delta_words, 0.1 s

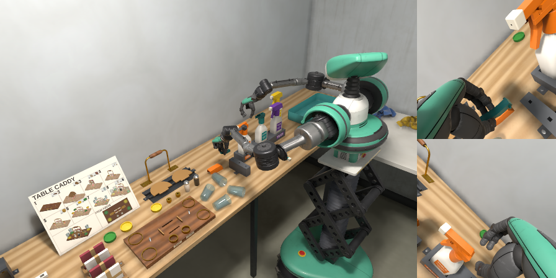R 171 808 1546, 0 100 1, -81 -1 59, 27, tips 15 26 124, 24 68 125, 7 68 124, -10 42 59, -22 41 53. L 14 947 1386, 0 100 0, 51 0 -86, 9, tips 15 -33 124, 24 -58 125, 7 -56 125, -10 -43 56, -22 -42 51. Base. Camera 1100, -4 52 85, 100 7 0

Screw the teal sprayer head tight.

R right 36 up 23 away 18 tipnear 1 ccw 17 open 5t500497500i500503500m500503501r500499505l500499503 L right 1 away 1 tipaway 0 close 9t500485495i499508497m499509496r500501500l501500500 B500500500
